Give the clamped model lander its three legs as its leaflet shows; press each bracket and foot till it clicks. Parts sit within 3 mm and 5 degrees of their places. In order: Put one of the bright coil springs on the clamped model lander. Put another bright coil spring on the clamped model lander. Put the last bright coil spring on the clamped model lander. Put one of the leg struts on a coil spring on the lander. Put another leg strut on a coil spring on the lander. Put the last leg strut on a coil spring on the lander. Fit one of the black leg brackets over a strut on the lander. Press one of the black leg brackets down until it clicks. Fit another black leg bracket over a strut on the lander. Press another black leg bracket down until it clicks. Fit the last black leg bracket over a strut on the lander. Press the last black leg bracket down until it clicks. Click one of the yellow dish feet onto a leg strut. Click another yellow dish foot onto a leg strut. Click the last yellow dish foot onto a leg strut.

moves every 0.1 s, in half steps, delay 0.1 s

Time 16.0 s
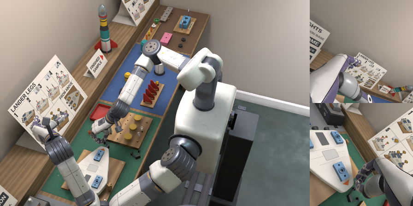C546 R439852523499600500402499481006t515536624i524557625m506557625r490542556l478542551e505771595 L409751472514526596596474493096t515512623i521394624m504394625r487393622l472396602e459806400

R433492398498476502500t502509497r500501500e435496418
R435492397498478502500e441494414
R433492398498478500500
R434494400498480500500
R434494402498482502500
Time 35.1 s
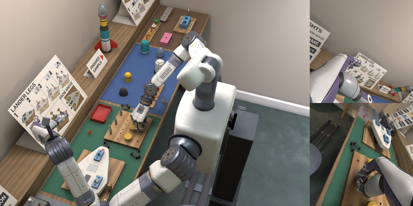C546 R489874564500600499445500416006t515536624i524557626m507558626r490540565l479539558e554774617 L409751472514526596596474493096t515512623i521394624m504394625r487393622l472396602e459806400

R500490500r500500497l501500498
R500480500l501500498
R500474500t501510497r500500497l500500498
R502468500r500500497l500500498
R502468500m499495498l500500498
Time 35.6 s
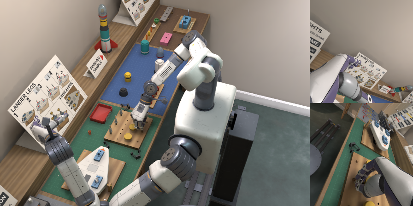C546 R489871564500600499445499416006t515536624i524556626m507558625r490540561l479539555e556773618 L409751472514526596596474493096t515512623i521394624m504394625r487393622l472396602e459806400

R500474500t502510497r500501497l500501498
Ri499494498
Rt502511497l500501499
R500500500m500495498r499501499l500501499
Ri498494498
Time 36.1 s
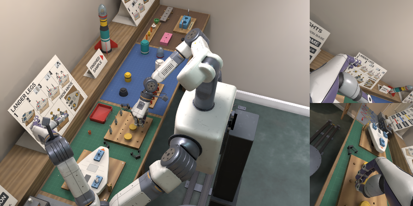C546 R490866564500600500445500416005t515536624i524556625m506557625r491541557l479540552e558771618 L409751472514526596596474493096t515512623i521394624m504394625r487393622l472396602e459806400

R497496497r499501499l500501499
R484482483500504500500r500502499
R466468466500508500500t502511496i498493497
R445466444500512500500e435482493
R429474427500518500500
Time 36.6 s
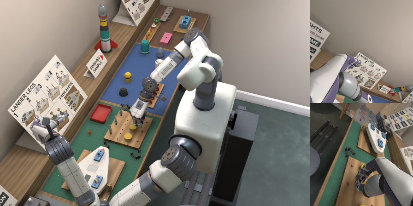C546 R487863561500600499443499418005t515536624i524556626m506557625r490543556l478542551e556770618 L409751472514526596596474493096t515512623i521394624m504394625r487393622l472396602e459806400

R421480417500522500500
R419482415500524500500
R419480417498526502500
R419478417498530502500
R419478417498530502500
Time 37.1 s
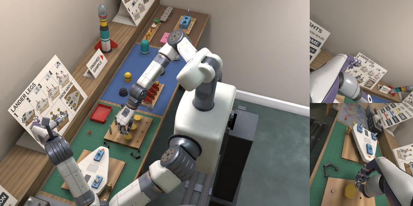C546 R469858543500600500431500428005t515536624i524556625m506557625r490543556l478542551e535770613 L409751472514526596596474493096t515512623i521394624m504394625r487393622l472396602e459806400

R419478415498530502500
R419480417500528502500
R419478417500526502500e418528440
R424478420500522500500
R429482427498520502500
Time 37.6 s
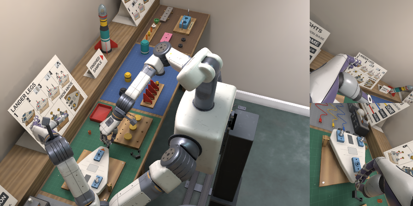C546 R450853523499600499416499446005t515536624i524556625m506557625r490543556l478542551e516780601 L409751472514526596596474493096t515512623i521394624m504394625r487393622l472396602e459806400

R450504445498514502500
R468526466500510502500
R487528486
hold
hold
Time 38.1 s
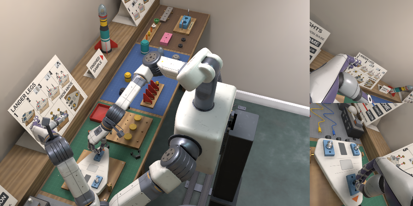C546 R439855511498600499411498455005t515536624i524556625m506557625r490543556l478542551e505786590 L409751472514526596596474493096t515512623i521394624m504394625r487393622l472396602e459806400

hold
hold
R502504498498500502500
R503506497499500504500
R503508497
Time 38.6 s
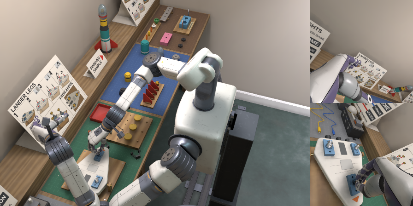C546 R439855511497600499411497455005t515536624i524556625m506557625r490543556l478542551e506786590 L409751472514526596596474493096t515512623i521394624m504394625r487393622l472396602e459806400

R502506500
R500506500
R500508500
R500508500
R500508500
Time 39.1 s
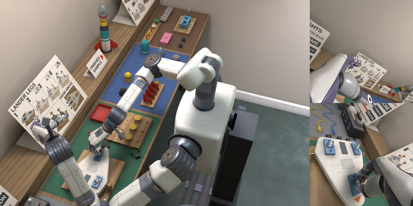C546 R439857511496600499411496455005t515536624i524556625m506557625r490543556l478542551e506788590 L409751472514526596596474493096t515512623i521394624m504394625r487393622l472396602e459806400

hold
R500504500
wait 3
Rt501506499i499496499m500497499
Rt500501500i500499500m500499500
Rt500498500i500502500m500502500
Rt500496500i500504500m500504500
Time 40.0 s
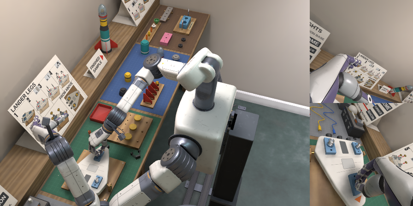C546 R439858511496600499411496455006t515536625i524557626m506557626r490543556l478542551e507789590 L409751472514526596596474493096t515512623i521394624m504394625r487393622l472396602e459806400

Rt500491500i500510500m500510500r500499502l500499501
Ri500510500m500510500r500496504l501497503
Rt500495500i500506500m500506500r500499505l501498505
Rm500501500r500499503
Rr500501505
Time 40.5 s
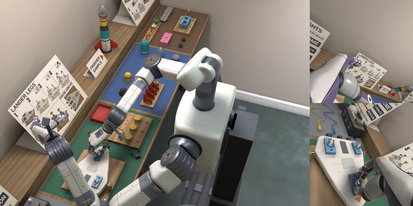C546 R439858511496600499411496455026t515527625i524567625m506568626r490540559l479539554e507789590 L409751472514526596596474493096t515512623i521394624m504394625r487393622l472396602e459806400

Rl500501503
R500482502
R501450506500502500500r500500502l500500503e496466511
R507440531500506500500
R515464570502510498500r500499501
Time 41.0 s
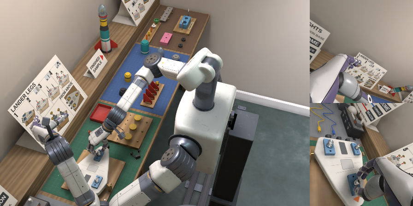C546 R439854511496600499411496456025t515527625i524567625m506567626r490541564l479540558e507787591 L409751472514526596596474493096t515512623i521394624m504394625r487393622l472396602e459806400

R522496604501514496500r500499501
R523504620499518496500e570482561
R524504622499520496500e574480558 L500500502
R523500620501522496500e572476552
R524498613502520498500e571478544
